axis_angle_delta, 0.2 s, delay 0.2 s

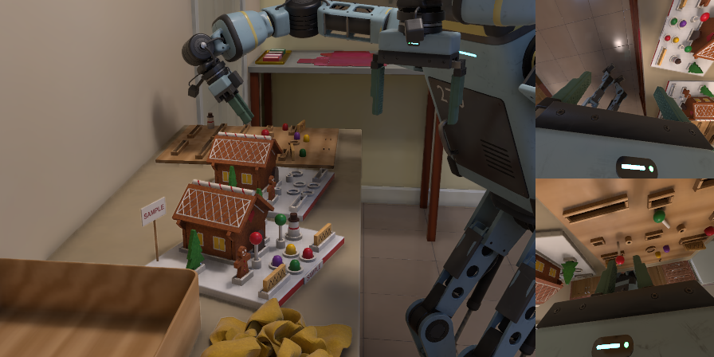R 468 -411 101, -52 26 -81, -44 -90 0, 30. L 401 271 265, 0 0 -100, 64 -77 0, 110. Base. Camera 920 1105 501, -30 -89 -34, -95 32 -1

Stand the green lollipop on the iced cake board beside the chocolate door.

right position: -2.5 -6.5 -2.5; rotation: 0.09 0.30 0.95 14.2
left position: 0.0 0.0 0.0
base: 0.0 0.0 0.0
